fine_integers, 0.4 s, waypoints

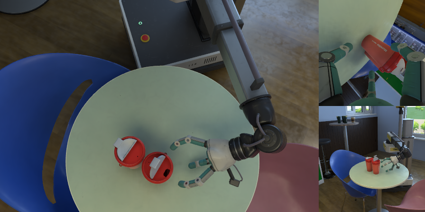R 272 805 774, 85 -7 -52, 52 -4 85, 100, tips 0 -58 147, 50 28 147, -50 29 147. Camera 370 913 1636, -9 -33 -94, -96 28 -1
27213,80520,77445,16542,15293,8566,9960,0,-5802,14669,5011,2846,14676,-5014,2864,14650

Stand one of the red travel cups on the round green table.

30307,80200,76482,16833,15579,8258,10003,0,-5658,14667,4980,2851,14675,-4916,2821,14646
